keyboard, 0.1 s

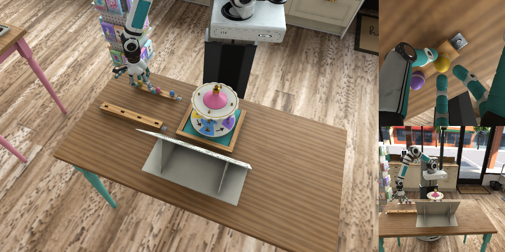R -260 1017 949, 0 100 0, 46 0 89, 33, tips 0 -23 147, 113 -37 129, 15 20 146, -15 21 146, -110 -36 131. Base. Camera 1061, 0 83 55, 100 1 0

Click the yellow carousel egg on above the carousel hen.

> f1 x14 thumb 0 1 0
